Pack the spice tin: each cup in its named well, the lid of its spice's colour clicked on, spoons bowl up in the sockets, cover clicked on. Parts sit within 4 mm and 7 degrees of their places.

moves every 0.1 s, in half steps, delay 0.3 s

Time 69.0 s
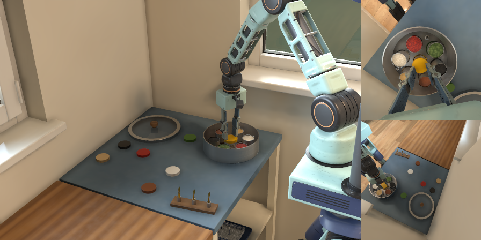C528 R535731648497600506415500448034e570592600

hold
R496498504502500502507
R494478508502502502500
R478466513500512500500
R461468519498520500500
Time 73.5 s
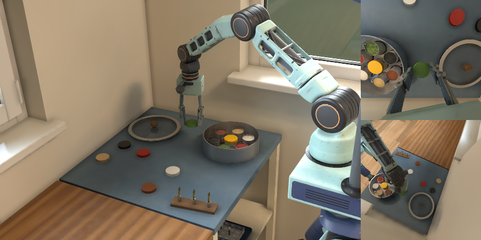C528 R502720661499600501403498525050e549606600

R570524416498514498500
R568524420498512500500
R558524434498510500500
R545524447498510498500
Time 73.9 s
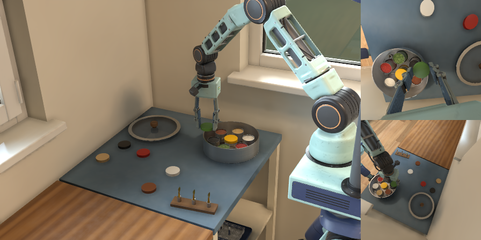C528 R517721643499600501406499535050e558592590

R527524469
R512520486
R504512496
hold
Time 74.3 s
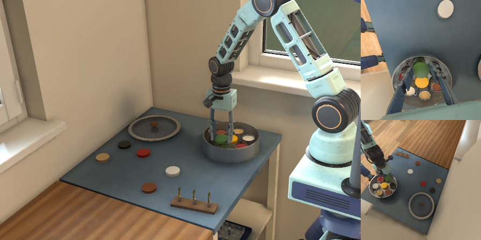C528 R528726632499600501409499541050e561588586

hold
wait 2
R498510500
R496520500
R498522500
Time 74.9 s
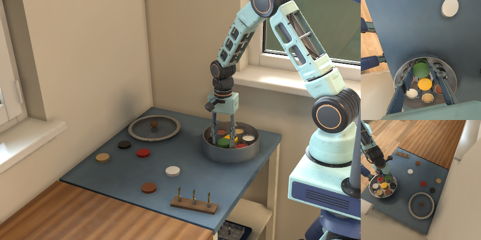C528 R528728631500600500409500541050e560589587

R500516500
R500512500
R500508500500502500510
R500504500500502500507
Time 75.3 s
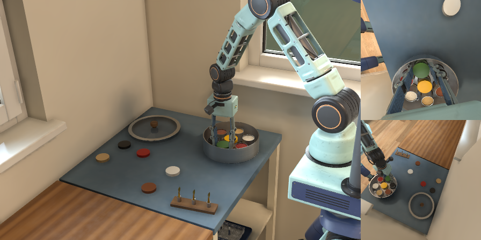C528 R528731631500600500409500541050e558591589

hold
hold
R500498500
R500486500
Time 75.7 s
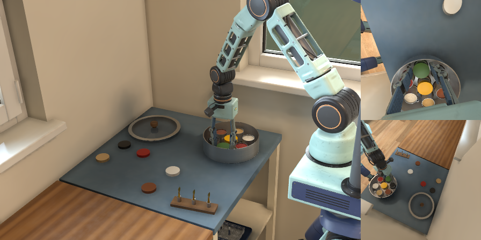C528 R528733631500600500409500542057e558592589

R500474500500500500477
R500480500
R500492500
hold
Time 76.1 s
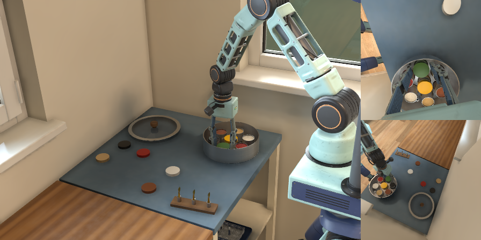C528 R528730631500600500409500542052e559590588

R500502500
R502508504
R504516506
R504522504
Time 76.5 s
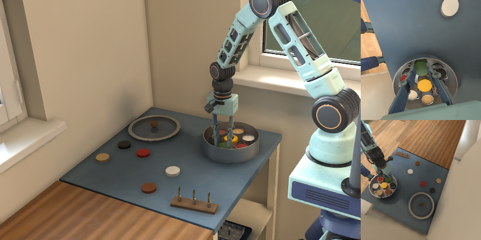C528 R528729631500600500409500542035e559590587

R502526500
R502526500
R502526500500500500497
R502526500500500500508
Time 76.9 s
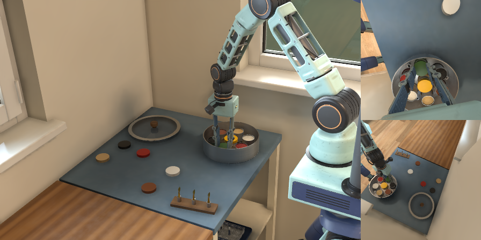C528 R528731632499600501409499542035e559591589

hold
R502526500500500498490
hold
hold
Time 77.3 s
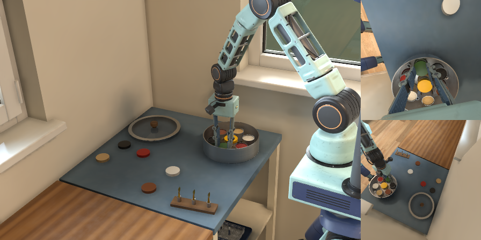C528 R528731632499600501409499542034e559591589

R502526500498500500510
R500526502500498500507
hold
R500524500500500500500
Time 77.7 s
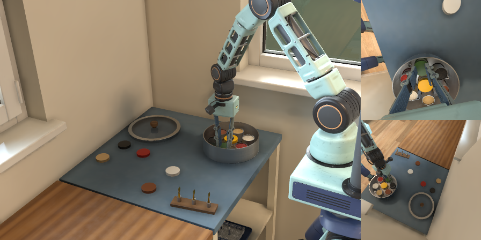C528 R528731632499600500409499542029e559591589

hold
hold
R498500502500500500507
R494476502500498500500
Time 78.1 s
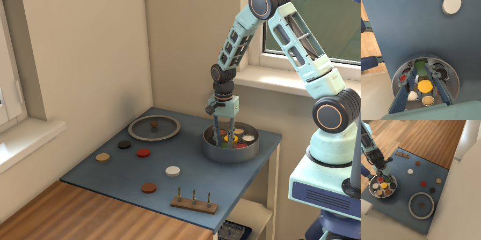C528 R528731632499600500409499541033e559591589

R482456494502490500500
R467448477502482500500
R439468460500474500500
R419490448500468500526
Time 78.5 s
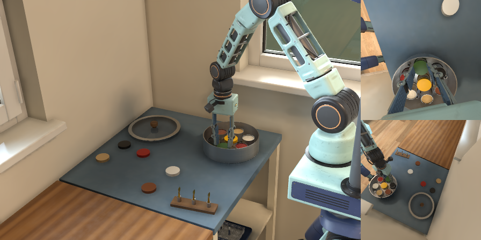C528 R527726631500600501408499538042e560588586

R414506442500466500500
R414510442500466500500
R414512442498466500500
R414512442498468500500
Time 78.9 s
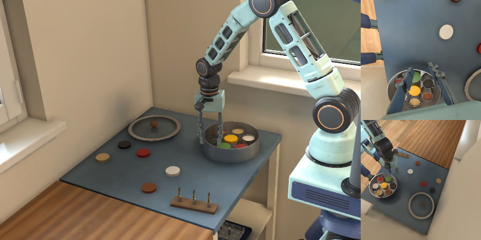C528 R509723619500600501401500514066e556588580

R412512442500466502500
R412512440500466502500
R416512442500466502500
R412512442500466500500
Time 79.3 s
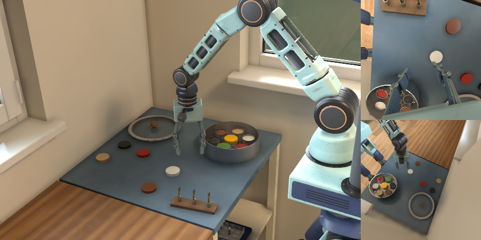C528 R492725607500600500400500491068e547593576

R414512442500466500500
R417514444498468502500
R431516454498474502500
R445518465500478502500
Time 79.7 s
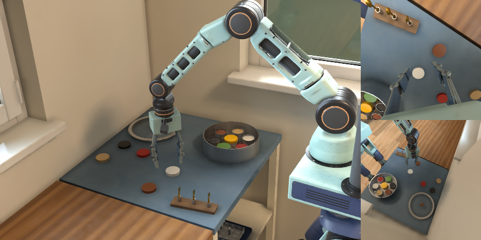C528 R473727594500600500406501466068e537601573

R467520479500486502500
R486518492500494502500
R498512498
R500504498
